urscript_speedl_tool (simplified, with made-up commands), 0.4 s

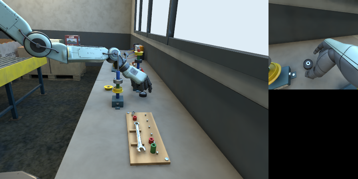R 62 337 929, 24 88 40, 86 0 -51, 56, tips 19 5 149, 19 107 150, 8 52 89, -13 48 80. Camera 394, 2 35 94, 100 -5 0

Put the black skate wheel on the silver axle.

speedl(in_tool([-0.003, 0.002, 0.073, 0.00, 0.00, 0.00]), a=5)
rq_move(149)
set_thumb([0.000, 0.013, 0.000])
set_index([0.000, -0.014, 0.000])
set_middle([0.000, 0.000, 0.000])
set_ring([0.000, 0.000, 0.000])
